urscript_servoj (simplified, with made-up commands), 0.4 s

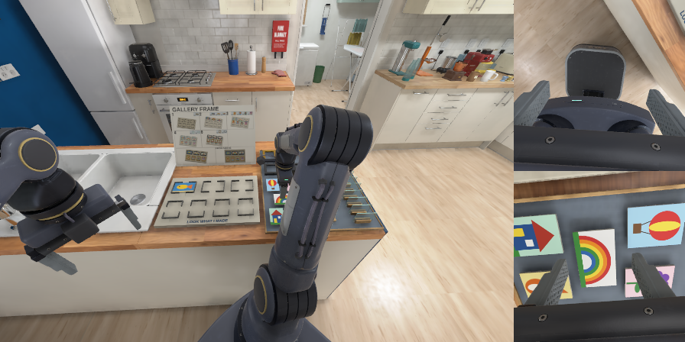R joints 35 8 -16 102 -12 56 -88, 280 -524 82, 0 0 -100, 68 -74 0, 72. L joints -48 24 -5 79 -12 91 44, 377 -6 281, 0 0 -100, 0 -100 0, 110. Torso joints 535. Base. Head -50 42. Camera 25 -66 645, 48 -57 -67, -77 -64 0
right: servoj([0.6092, 0.1331, -0.2877, 1.7784, -0.2155, 0.9689, -1.5331])
right: rq_move(88)
left: servoj([-0.8321, 0.4179, -0.0900, 1.3823, -0.2178, 1.5853, 0.7691])
left: rq_move(0)
set_torso([0.535])
set_base([0.000, 0.000, 0.0000])
set_head([-0.8731, 0.7359])

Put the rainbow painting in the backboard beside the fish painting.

right: servoj([0.6522, 0.1381, -0.3113, 1.7857, -0.1952, 0.9432, -1.6032])
set_head([-0.8717, 0.7359])
